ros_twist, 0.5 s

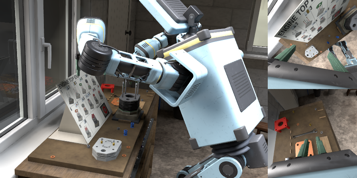R 571 -197 162, 28 -60 -75, -91 -42 0, 26. L 439 328 341, -1 0 -100, -51 -86 1, 110. Base. Camera -434 1259 665, 54 -79 -29, -81 -58 7

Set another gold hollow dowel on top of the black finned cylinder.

right_twist: {linear: {x: 0.088, y: -0.156, z: -0.122}, angular: {x: -0.10, y: -0.04, z: -0.01}}
right_gripper: {position: 0.026}
left_twist: {linear: {x: 0.000, y: 0.000, z: 0.000}, angular: {x: 0.00, y: 0.00, z: 0.00}}
left_gripper: {position: 0.110}
cmd_vel: {linear: {x: 0.000, y: 0.000}, angular: {z: 0.000}}
